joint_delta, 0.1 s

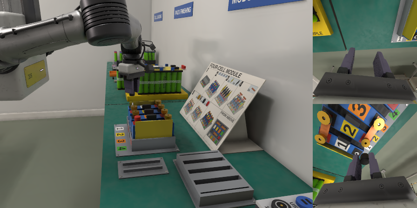R joints 107 24 -106 111 102 -77 127, 448 -49 939, -1 0 -100, -69 -73 1, 21. L joints 106 47 -98 116 102 -89 56, 460 200 989, 0 0 -100, -20 -98 0, 46. Torso joints 230. Base. Camera 413 -902 1164, 15 94 -32, 99 -15 2

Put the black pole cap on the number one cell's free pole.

R483451504463492507514490 L500500500500500501500500 B500500500
